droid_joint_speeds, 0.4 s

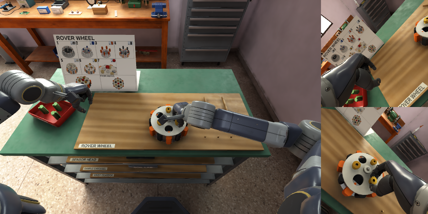R joints 41 64 -98 114 30 -77 66, 449 -74 95, 0 0 -100, 98 19 0, 18, tips 13 30 124, 25 63 125, 6 64 125, -10 42 56, -22 42 51. L joints 79 83 -89 109 72 -57 17, 474 297 173, 0 0 -100, -96 26 0, 17, tips 15 -25 124, 15 -69 126, 6 -43 74, -10 -40 66, -21 -39 59. Torso joints 602. Base. Head 0 52. Camera 108 1 636, 61 0 -79, 0 -100 0

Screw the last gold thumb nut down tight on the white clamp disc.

[-0.77, -0.30, 0.44, -0.37, -0.32, -1.30, 1.33, 0.98, -0.007, -0.017, 0.005, 0.003, 0.009, 0.002, 0.001, 0.013, 0.005, 0.000, 0.000, 0.000, 0.000, 0.000, 0.000, 0.00, -0.01, -0.01, 0.00, -0.01, 0.00, 0.00, 0.83, 0.000, 0.000, 0.000, 0.000, 0.000, 0.000, 0.000, 0.000, 0.000, 0.000, 0.000, 0.000, 0.000, 0.000, 0.000, 0.003, 0.000, 0.000, -0.002, 0.00, 0.00]
